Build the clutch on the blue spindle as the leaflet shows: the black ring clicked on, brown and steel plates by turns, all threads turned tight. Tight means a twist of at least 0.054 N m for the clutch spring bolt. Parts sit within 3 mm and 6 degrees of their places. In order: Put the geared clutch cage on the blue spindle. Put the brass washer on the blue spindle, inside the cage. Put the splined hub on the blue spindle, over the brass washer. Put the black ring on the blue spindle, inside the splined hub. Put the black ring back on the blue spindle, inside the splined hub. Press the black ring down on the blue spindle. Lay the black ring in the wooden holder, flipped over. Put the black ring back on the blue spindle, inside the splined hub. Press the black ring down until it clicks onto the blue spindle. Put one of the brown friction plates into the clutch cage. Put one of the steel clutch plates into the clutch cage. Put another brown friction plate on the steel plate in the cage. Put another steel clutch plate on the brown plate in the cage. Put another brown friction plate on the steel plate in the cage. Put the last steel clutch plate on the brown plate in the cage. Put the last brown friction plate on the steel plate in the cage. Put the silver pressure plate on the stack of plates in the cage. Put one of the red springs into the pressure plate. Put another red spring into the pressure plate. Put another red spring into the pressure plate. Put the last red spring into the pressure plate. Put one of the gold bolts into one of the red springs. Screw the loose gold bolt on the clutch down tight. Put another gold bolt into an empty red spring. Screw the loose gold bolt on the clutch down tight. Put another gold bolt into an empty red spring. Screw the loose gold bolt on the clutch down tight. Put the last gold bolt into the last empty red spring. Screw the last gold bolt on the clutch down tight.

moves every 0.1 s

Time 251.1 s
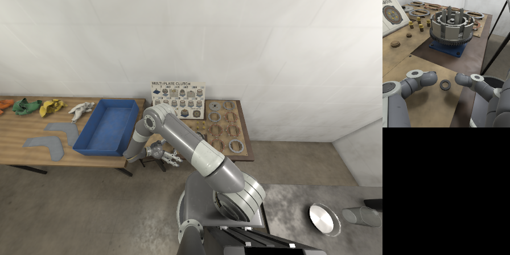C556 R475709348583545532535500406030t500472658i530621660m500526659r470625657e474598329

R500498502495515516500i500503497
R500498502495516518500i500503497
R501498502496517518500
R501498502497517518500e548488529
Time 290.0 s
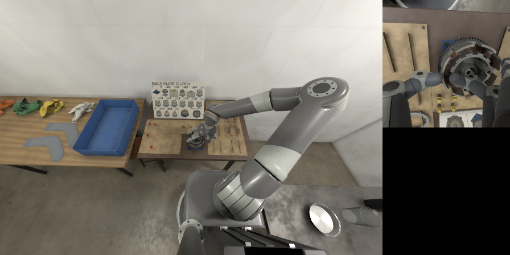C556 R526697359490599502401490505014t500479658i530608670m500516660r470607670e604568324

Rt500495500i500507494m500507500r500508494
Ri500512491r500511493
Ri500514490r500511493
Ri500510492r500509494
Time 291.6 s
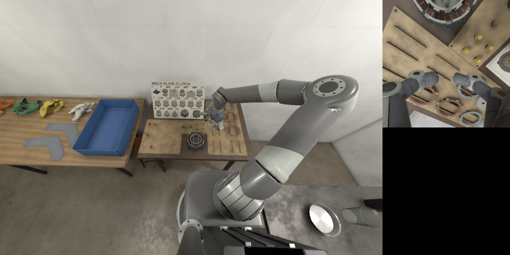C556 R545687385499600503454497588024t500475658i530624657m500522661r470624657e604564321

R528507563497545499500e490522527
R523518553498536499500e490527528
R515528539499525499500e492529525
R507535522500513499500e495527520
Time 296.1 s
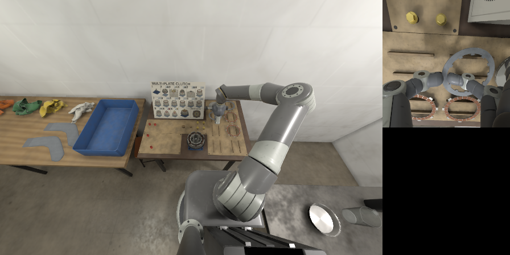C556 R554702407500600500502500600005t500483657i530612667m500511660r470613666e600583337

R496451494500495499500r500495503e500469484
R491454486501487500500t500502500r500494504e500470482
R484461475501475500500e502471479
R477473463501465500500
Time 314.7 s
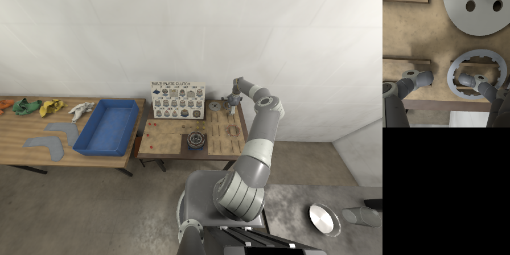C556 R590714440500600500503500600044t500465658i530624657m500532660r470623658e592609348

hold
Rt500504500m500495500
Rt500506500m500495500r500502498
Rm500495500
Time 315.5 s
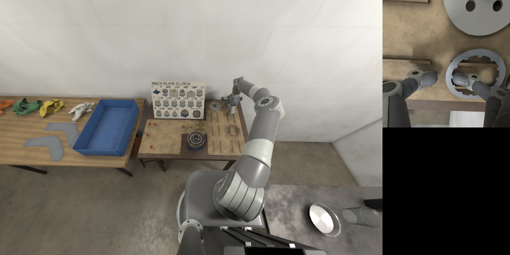C556 R590714440500600500503500600025t500473658i530624657m500521660r470622659e592609348

Rt500504500m500495500
Rt500504500m500495500
Rt500504499m500494499
Rt500505499m500494499
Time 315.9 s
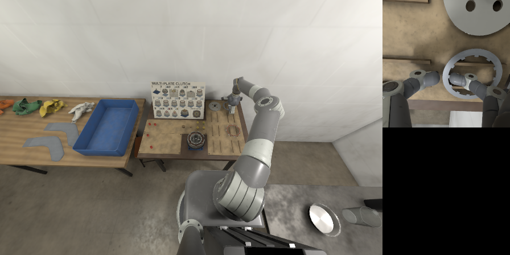C556 R590714440500600500503500600015t500477658i530624657m500515660r470622659e592609348

Rm500495500
Rt500504500m500495500
Rt500501500m500500501
Rt500501499i500499501m500498498r500502498
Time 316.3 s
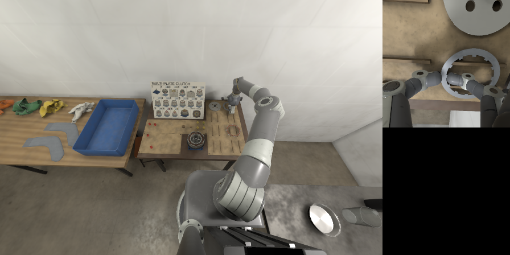C556 R590714440500600500503500600008t500480658i530624657m500511661r470622659e592608348

Rt500502498i500495505m500496497r500499501
R500497500i500493506r500496503
R500490500t500503498i500493506m500495498r500495504
R498478498500499500500t500503499i500494505
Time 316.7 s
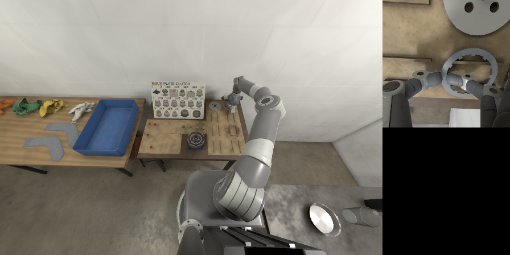C556 R590711439500600500503500600005t500481657i530618663m500510660r470618663e593607348

R495463494501498500500i500493505r500494504e511473490
R489454486501495500500i500495503m500495497
R481452475500490500500i500498501r500495504
R473456466500485500500i500496502r500494504
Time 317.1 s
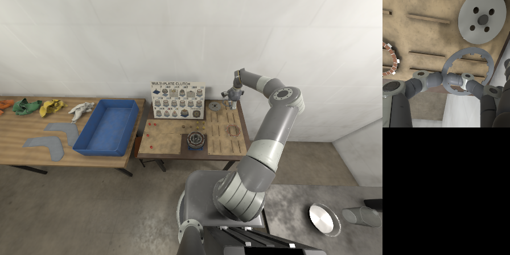C556 R583692431501600501491499600005t500482657i530612667m500510660r470612667e598591341

R466463459500481501500i500495503r500496503
R462471454500477501500i500495503r500499500e512462471
R460483451500472501500r500499500
R459493449500468501500
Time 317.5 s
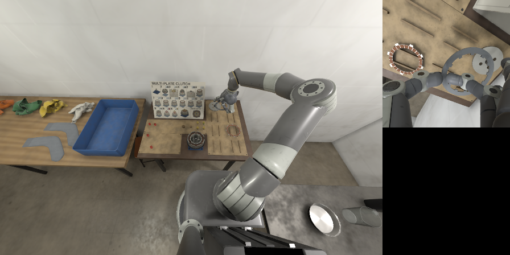C556 R567681411500600503454497589005t500482657i530607670m500510660r470608669e603572328

R458499448500465502500t500501500m500494496r500498501e508482479
R458500449500465502500e508487482
R458500449501465502500e505489485
R457500449500465502500e503490488
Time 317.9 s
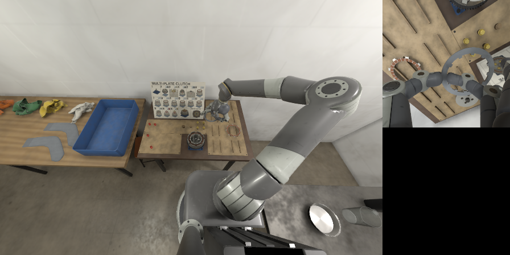C556 R548681388496600504415495553005t500482657i530607670m500510660r470607670e605565320

R458500449500467502500e501492491
R459500450500471502500e498493495
R460500452499476502500e496494499
R465500458499481502500e495496501
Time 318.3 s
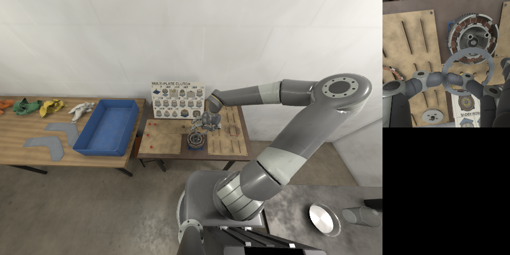C556 R531681367494600502401493514005t500482657i530607670m500510660r470607670e604561317

R474502468499487501500e495499504
R483505480499492501500e497502505
R491509490499496501500
R497509497
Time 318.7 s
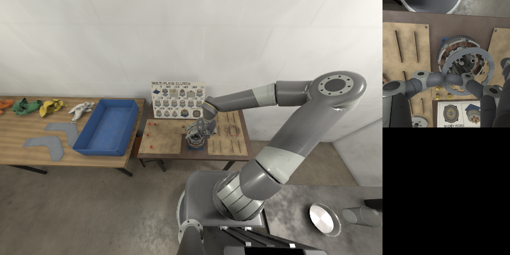C556 R524684359493600501400493503005t500482657i530607670m500510660r470607670e602560319

R500505500
R500501500500500501500
hold
hold
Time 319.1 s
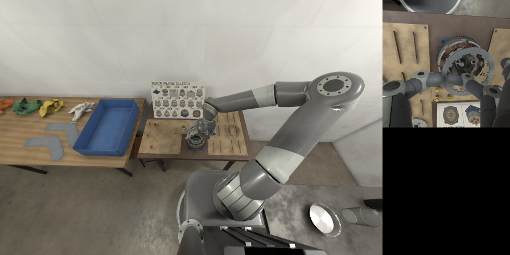C556 R524685359492600501400492503005t500482657i530607670m500510660r470607670e602561320

R500505500500500504500
R501511500500500508500
R502516499500500506500
R501518499
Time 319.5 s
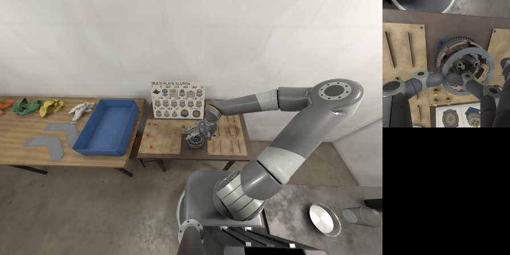C556 R524690359485599500401485503005t500482657i530607670m500510660r470607670e606566319

R499517500500500501500
R500513500
R501509500
R500506500
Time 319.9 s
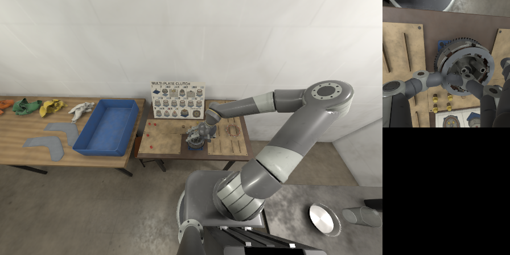C556 R524696359484599500401484503005t500482657i530607670m500510660r470607670e607569322

R500504500
R500502500
R500501500t500502501m500493496
R500501500
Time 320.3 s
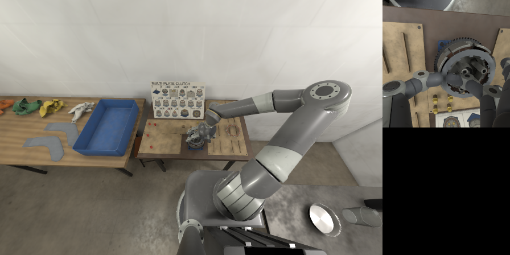C556 R524696359484599500401484503004t500482657i530607670m500509660r470607670e607570323

Re502503501
hold
hold
Rm500495497
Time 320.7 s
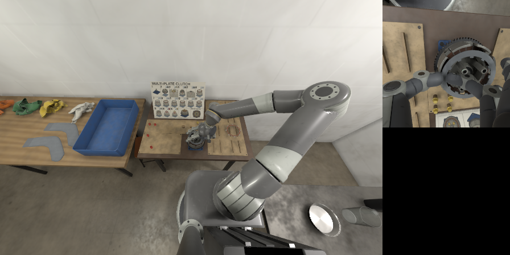C556 R524697359484599500401484503003t500483657i530607670m500509660r470607670e607571323

Rt500501500m500498499
Rt500499500m500501500
Rt500497500m500502500
Rt500495500m500504499
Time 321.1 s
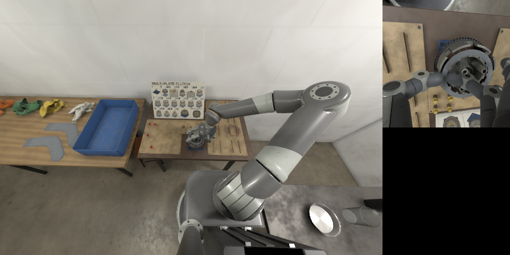C556 R524697359484599500401484503005t500482656i530607670m500511660r470607670e607571323

Rt500494501m500505500
Rt500489502i500508494m500511500r500508494
Rt500489502i500513491r500513491
Rt500489502m500507500r500512491
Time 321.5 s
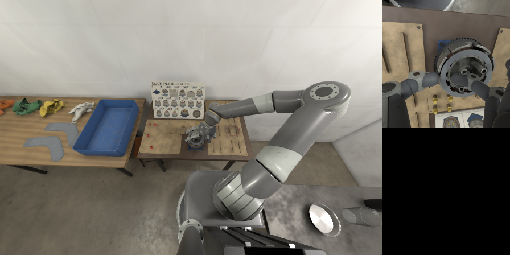C556 R524697359484599500401484503024t500473657i530616664m500521660r470616664e607571323

Rt500492502i500509494r500509493
Rt500501501i500506495r500506495
Rt500506500
Rr500503498
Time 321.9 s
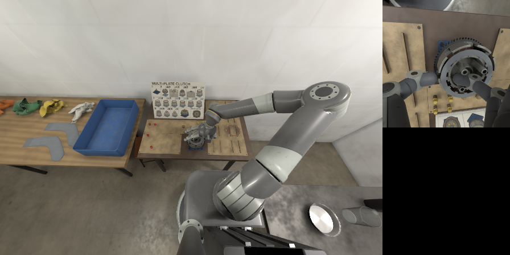C556 R524697359484599500401484503027t500472658i530623658m500522660r470623658e607571323

Ri500502499
R500499500
R500493500
R500485500
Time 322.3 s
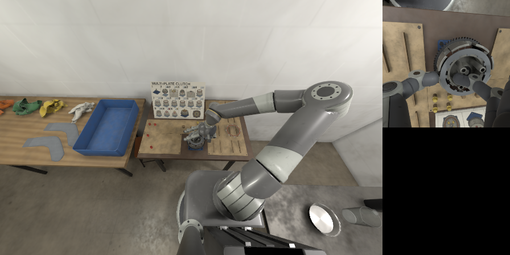C556 R524695359484599500401484503024t500475658i530623658m500522660r470625657e607570322

R502478500500501499500i500501499
R505476500500504499500i500502498
R514484503500510499500e507491482
R527494506499518499500
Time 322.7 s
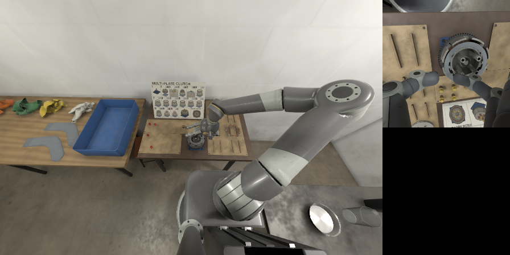C556 R529686360486599502402486515024t500475658i530623659m500522660r470625657e609564316

R541499510499528498500
R551500512499535497500
R556500512498540496500e508491476
R559500513497543496500e507494480
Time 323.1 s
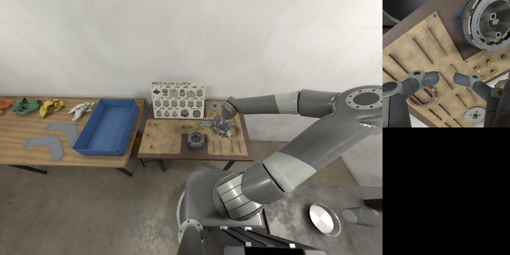C556 R552686365493600506425491565024t500475658i530623659m500522660r470625657e613560305

R560503514497543497500e506496485
R559508515496542497500e506501492
R557518514496540497500e508511501
R552529512497536498500
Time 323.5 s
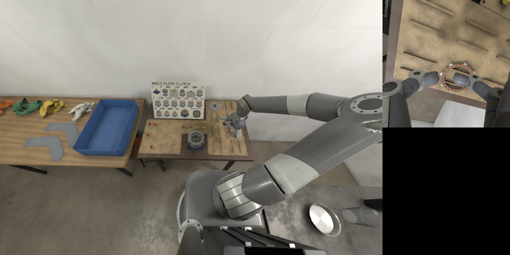C556 R578692371499600502479497598024t500475658i530623659m500522660r470625657e616562301

R540536509498527499500
R527537507498518499500
R513529504499509499500
R504518501500503499500e503513507
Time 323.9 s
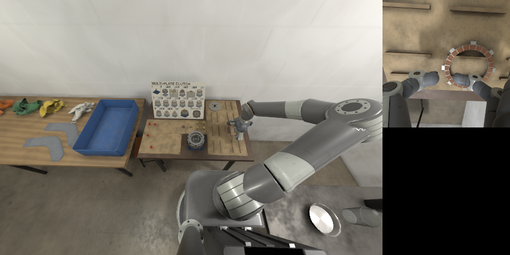C556 R588706373499600499503501600024t500475658i530623659m500522660r470625657e620571305

R500508500
hold
hold
hold
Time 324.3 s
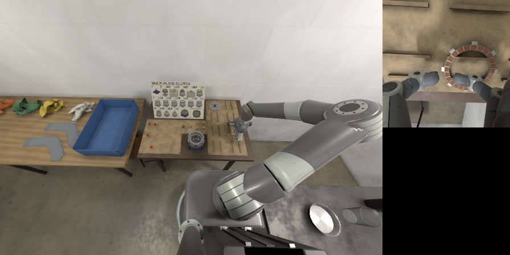C556 R588707373500600500503500600024t500475658i530623659m500522660r470625657e620573306

R499492500i500502498m500499500
R498483500500501500500t500501500i500503497
R490470499500505500500
R479460499500510500500e488474491
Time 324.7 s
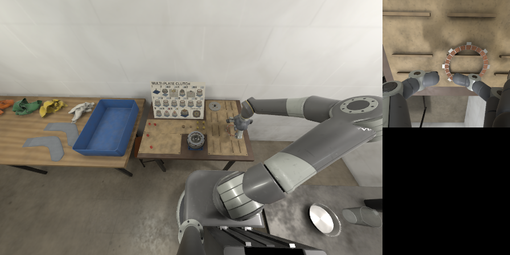C556 R585697373500600500509500600023t500476658i530622659m500522660r470625657e618567304

R465460498500518500500e484474496
R454466498500525500500e477473504
R446479498499531500500e462469517
R443491497499534501500e448466525
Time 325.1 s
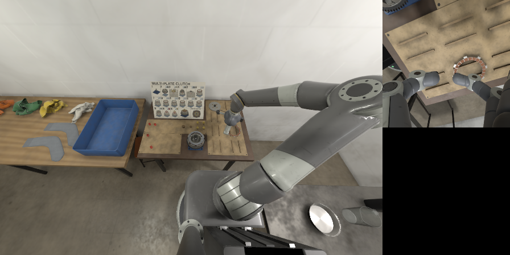C556 R564685372501600500548500588022t500476658i530622659m500522660r470625657e607554306

R444497497500534501500e447471524
R448498498500534500500
R449499497500534501500
R447500497500534501500
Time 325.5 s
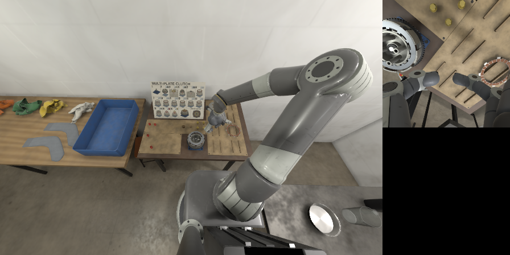C556 R541685371500600500586500552022t500476658i530622659m500522660r470625657e586545316

R446500497500534501500e467497518
R447499498500531500500e468499517
R452500497500527500500e469500515
R463502498500520501500e476501512
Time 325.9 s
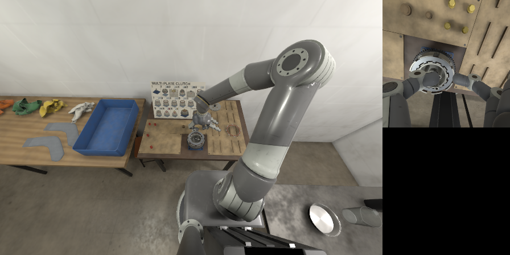C556 R518685370501600500600499509022t500476658i530622659m500522660r470625657e571544324

R476504499500513501500e484502509
R489508499e492504508
R497510500501501500500e498505507
R500506500e500503504
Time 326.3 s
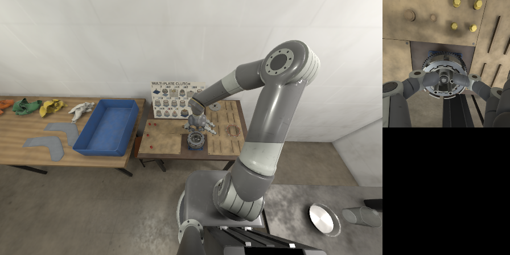C556 R514688370501600500600499501022t500476658i530622659m500522660r470625657e566546328

R500501500500500500500e501501501
Re501500499
R500500500
R500501500
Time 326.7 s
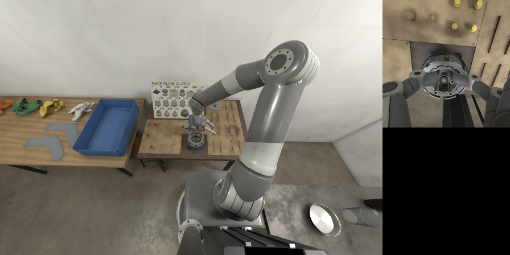C556 R514688370500600500600500501022t500476658i530622659m500522660r470625657e566546328

R500504500
R500508500
R500511500500500501500
R500512500
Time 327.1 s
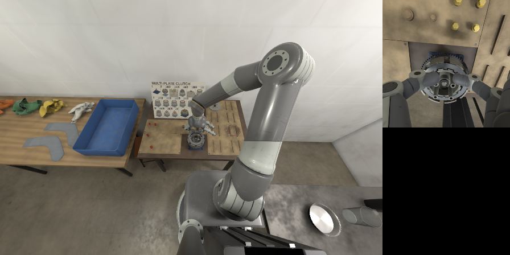C556 R514692370500600500600500501022t500476658i530622659m500522660r470625657e566548330

R501511500
R500509500
R500506500
R500504500
